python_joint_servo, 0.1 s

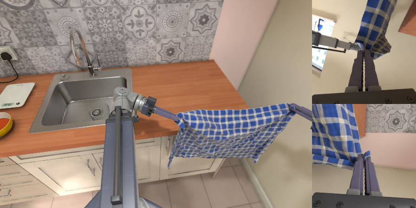R joints 14 105 106 74 -69 13, 777 -137 1085, 57 78 -26, 25 14 96, 3. L joints 44 4 4 74 -113 -72, 423 241 1087, 34 -91 -26, 81 42 -40, 3. Torso joints 659. Camera 25 48 1611, 56 41 -72, 59 -81 0
right.servo_j([0.252, 0.105, 0.106, 1.284, -1.205, 0.221])
right.gripper.move(0.003)
left.servo_j([0.775, 0.004, 0.004, 1.288, -1.973, -1.255])
left.gripper.move(0.003)
torso.move(0.659)

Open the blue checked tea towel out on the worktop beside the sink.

right.servo_j([0.227, 0.099, 0.099, 1.167, -1.143, 0.139])
right.gripper.move(0.000)
left.servo_j([0.770, 0.005, 0.005, 1.193, -1.970, -1.277])
left.gripper.move(0.004)
